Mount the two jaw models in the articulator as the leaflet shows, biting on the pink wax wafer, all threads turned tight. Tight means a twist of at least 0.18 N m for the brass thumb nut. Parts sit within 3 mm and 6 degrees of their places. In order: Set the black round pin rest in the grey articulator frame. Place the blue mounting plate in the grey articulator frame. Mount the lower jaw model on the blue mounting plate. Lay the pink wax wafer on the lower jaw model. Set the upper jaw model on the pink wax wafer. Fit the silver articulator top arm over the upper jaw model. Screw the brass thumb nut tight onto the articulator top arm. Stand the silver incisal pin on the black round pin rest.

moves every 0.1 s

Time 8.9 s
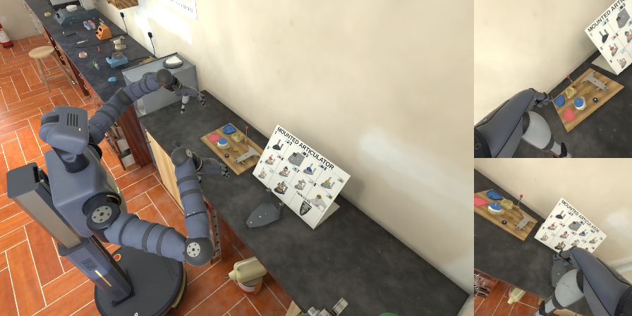C547 R474718429500600500585500553096t515488623i521606624m504606625r487607622l472604602e471697342 L447702527500600500415500447096t515512623i521394624m504394625r487393622l472396602e361694541

hold
R500497500 L500497500
R500490500e500491500 L500491500e500491500
R500482500e500482500 L500482500e500483500
R499476500e500477501 L499475499e500477500
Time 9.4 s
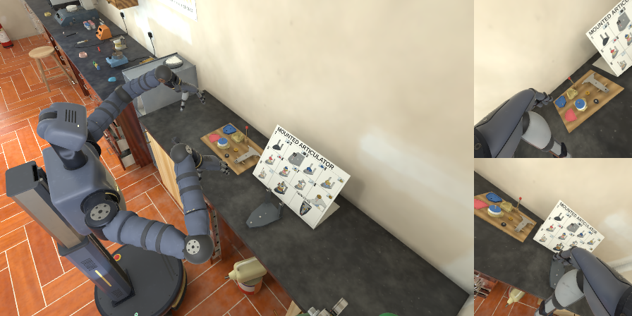C547 R474713429500600500585500553096t515488623i521606624m504606625r487607622l472604602e471693342 L447696528500600500415500447096t515512623i521394624m504394625r487393622l472396602e361690541

R499475500e500477501 L499475499e500477500
R500477500e500479500 L500478500e500479500
R500481500e500481500 L500481500e500481500
R500483500e500482500 L500482500e500482500
R500487500e500484498 L500486500e499484501
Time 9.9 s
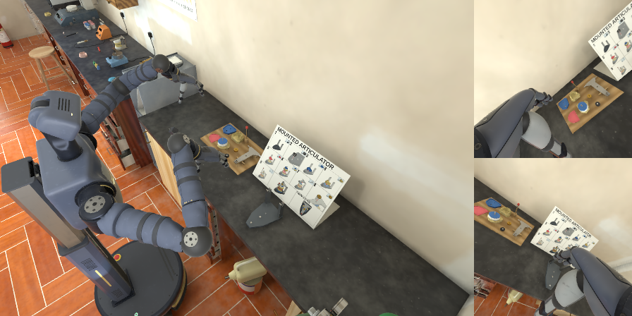C547 R474701429500600500585500553096t515488623i521606624m504606625r487607622l472604602e471682342 L447685527500600500415500447096t515512623i521394624m504394625r487393622l472396602e362679541

Le498491501
hold
hold
hold
hold
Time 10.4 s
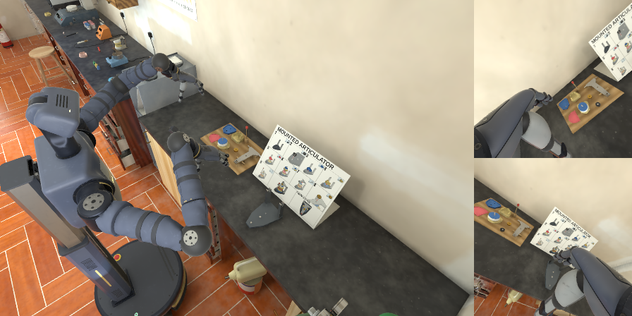C547 R474701429500600500585500553096t515488623i521606624m504606625r487607622l472604602e471680342 L447685528500600500415500447096t515512623i521394624m504394625r487393622l472396602e361676541

B500500501
B500500508
B500500519
L499500501 B500500531
B500500542
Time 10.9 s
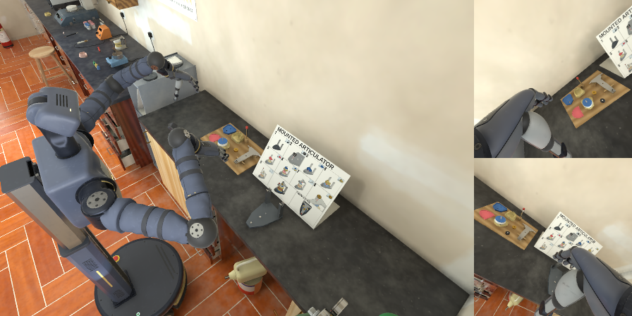C547 R472701437500600500581500558096t515488623i521606624m504606625r487607622l472604602e474680348 L439684533500600500419500442096t515512623i521394624m504394625r487393622l472396602e354676542

R498500502 L498500502 B500500553
L498500502 B500500561
L498500501 B500500567
B500500572
B500500577
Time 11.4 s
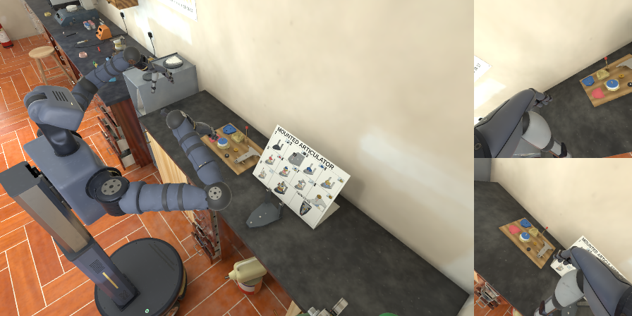C547 R461701467500600500565500576096t515488623i521606624m504606625r487607622l472604602e485680379 L404685552500600500436500423096t515512623i521394624m504394625r487393622l472396602e322676540

R499499501 B500500578
B500500578
B500500576
B500500572
B500500566
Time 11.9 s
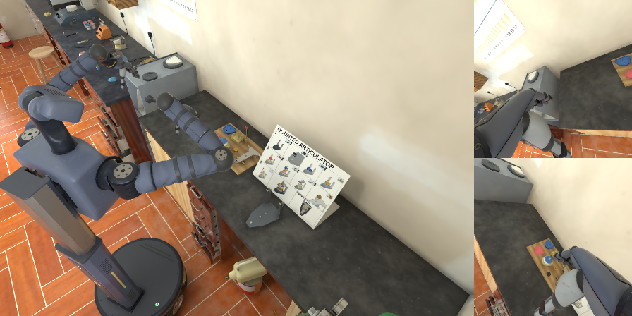C547 R439701496500600500540500591096t515488623i521606624m504606625r487607622l472604602e487680420 L361685562500600500460500408096t515512623i521394624m504394625r487393622l472396602e286677527

R501500499 B500500559
B500500550
R501500499 B500500539
B500500528
R502500498 L502500499 B500500517
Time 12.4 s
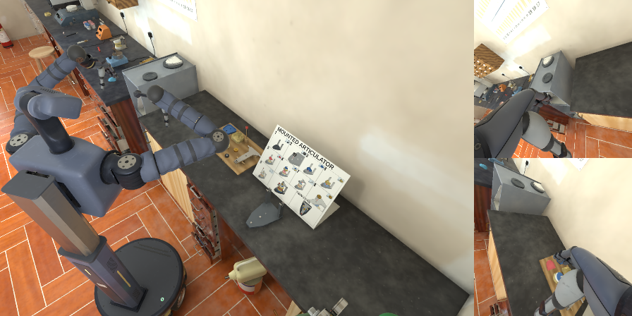C547 R425701509500600500526500596096t515488623i521606624m504606625r487607622l472604602e482680443 L338685562500600500474500404096t515512623i521394624m504394625r487393622l472396602e266677514

L503500500 B502500507
R502500499 L503499500 B512500501
B527500499
B540500499
L501505508 B544500499
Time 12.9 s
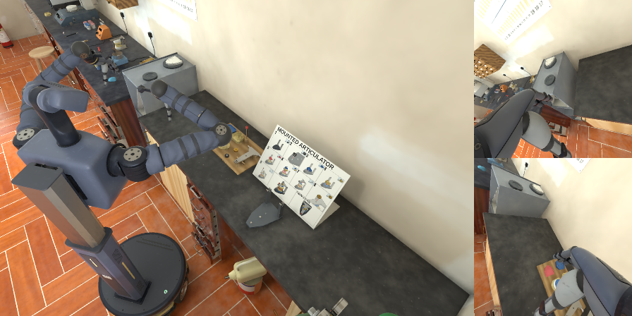C547 R427700521500600500525500597096t515488623i521606624m504606625r487607622l472604602e485680454 L340684574500600500475500403096t515512623i521394624m504394625r487393622l472396602e268676523

B538500500
B523500500
R498496492 B508500499
B500500494
B499500488
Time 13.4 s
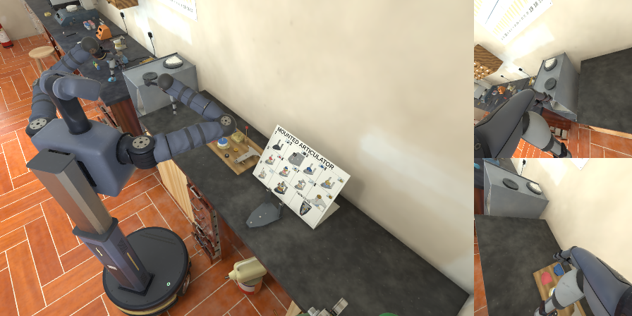C547 R430701529500600500526500596096t515488623i521606624m504606625r487607622l472604602e488679464 L344685583500600500474500403096t515512623i521394624m504394625r487393622l472396602e270676534

B499500481
B500500474
R504506510 L505507511 B500500467
B501500462
L501499498 B500500456
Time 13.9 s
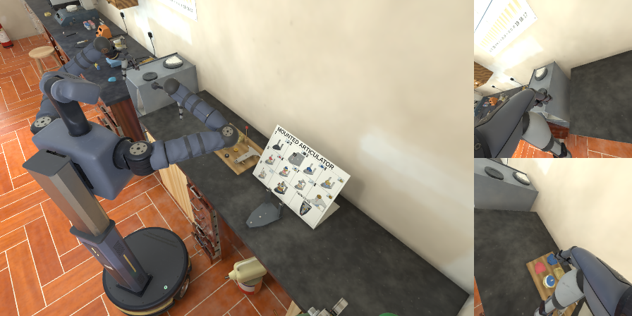C547 R442701521500600499537501593096t515488623i521606624m504606625r487607622l472604602e491680450 L362686584500600499463499407096t515512623i521394624m504394625r487393622l472396602e283677542

B500500450
B499500445
R501500500 B500500440
L502502503 B500500436
B500500431
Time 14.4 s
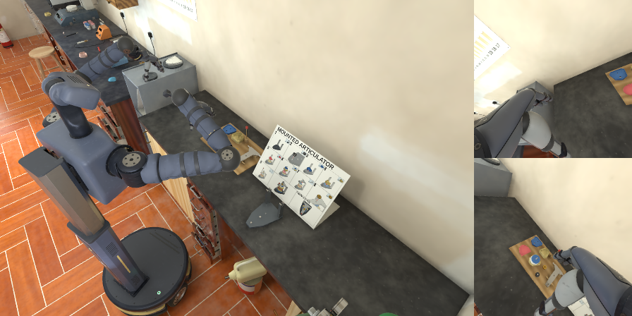C547 R460701498500600500557500582096t515488623i521606624m504606625r487607622l472604602e492680420 L396685577500600500443500418096t515512623i521394624m504394625r487393622l472396602e309676555

B500500427
R500499497 B500500424
B500500422
B500500419
B500500417
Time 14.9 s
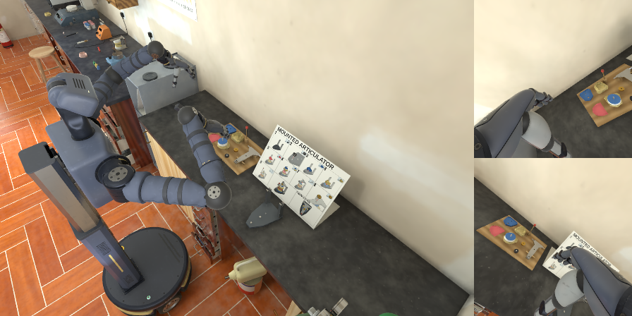C547 R476701463500600500578500562096t515488623i521606624m504606625r487607622l472604602e484680380 L438685558500600500422500438096t515512623i521394624m504394625r487393622l472396602e347676562

B500500416
B500500415
B500500414
B500500415
B500500416
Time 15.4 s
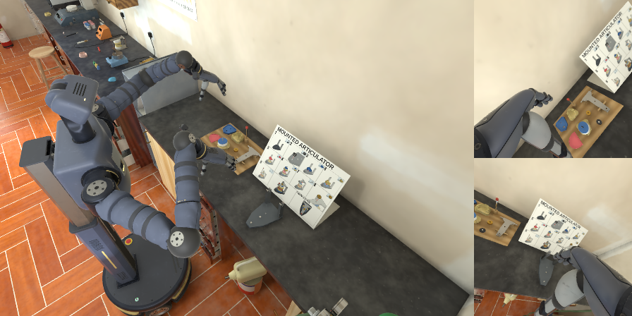C547 R481701423500600500594500534096t515488623i521606624m504606625r487607622l472604602e463680341 L475685524500600500406500466096t515512623i521394624m504394625r487393622l472396602e390676557

B500500417
B500500419
B500500422
B500500425
B500500428
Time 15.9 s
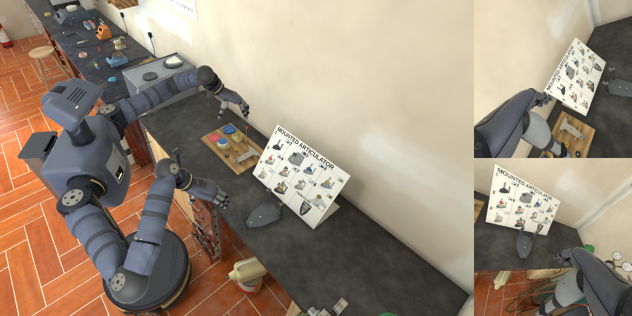C547 R475701389500600500600500508096t515488623i521606624m504606625r487607622l472604602e432680313 L497685488500600500400500492096t515512623i521394624m504394625r487393622l472396602e427676540

B500500432
B500500436
B500500441
B500500446
B500500452
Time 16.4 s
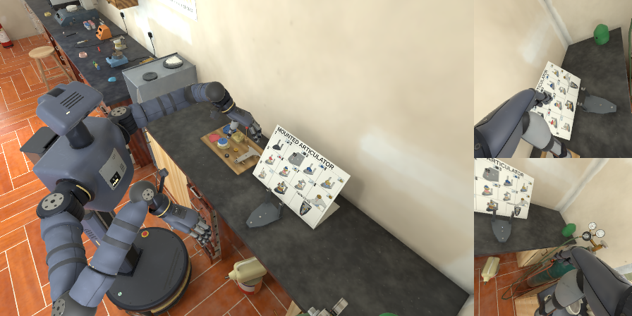C547 R462701359500600500598500482096t515488623i521606624m504606625r487607622l472604602e403680297 L508685450500600500402500517096t515512623i521394624m504394625r487393622l472396602e452676520

B500500457
B500500463
R500500501 L500500502 B500500469
B500500476
R501500502 B500500483
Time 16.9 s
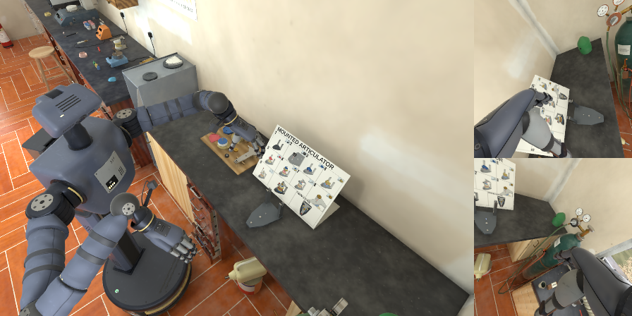C547 R453701347500600500596500471096t515488623i521606624m504606625r487607622l472604602e386680292 L509685432500600500404500529096t515512623i521394624m504394625r487393622l472396602e463676507

L499500502 B500500490
B500500496
R500499501 L500500501
hold
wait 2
Lm500501500
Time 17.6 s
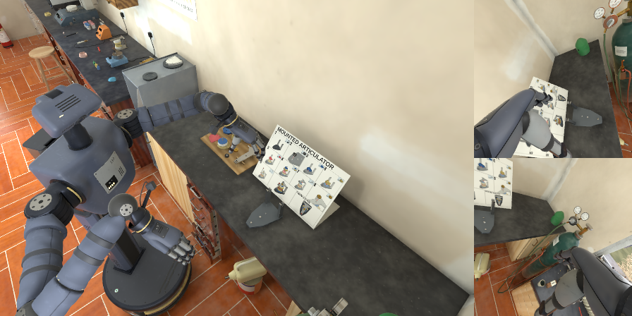C547 R452701346500600500595500470096t515488623i521606624m504606625r487607622l472604602e384680292 L509685430500600500405500530096t515512623i521394624m504394625r487393622l472396602e464677505

Li498500500m500515500r500508501l500501501
Li496500500m500547485r500538496l502520507
Li495500500m501554465r502562471l505552498
Lm502539454r502551451l507561471
Li498500500m502516466r503524453l505539452
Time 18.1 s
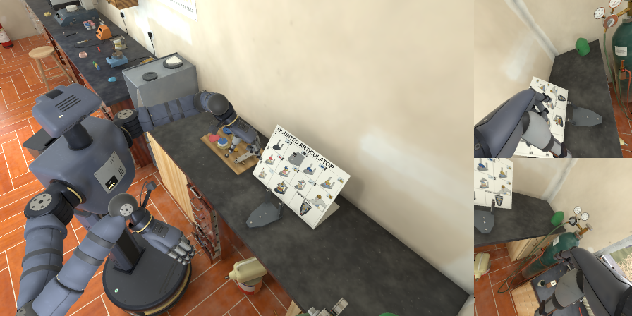C547 R452701346500600500595500470096t515488623i521606624m504606625r487607622l472604602e384680292 L509685431500600500405500530073t515512623i516396624m505452591r489456592l477450598e464677505

Ll502512465
Ll500499484
Lr500500498
L499501502t500492501i500508501r500499499l500499497
L498503505t500488502i500511502
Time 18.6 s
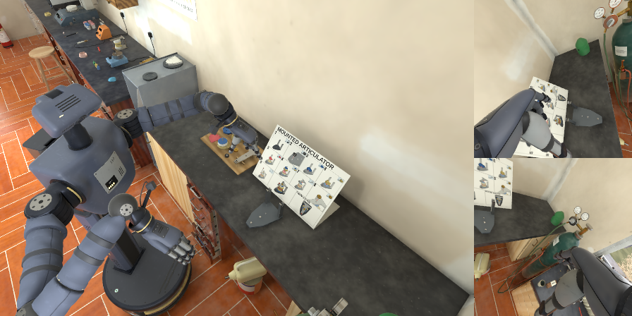C547 R452701346500600500595500470096t515488623i521606624m504606625r487607622l472604602e384680292 L509685431500600500405500530068t515510624i515397625m506457575r490460567l479461560e464677505

L497509513500501500500t500487501i500513501r500500499
L494518522t500489497i500513492
L492526530500502500500t500490491i500511489
L490532536t501488483i501511483
L490535538500502501500t500491485i501510489
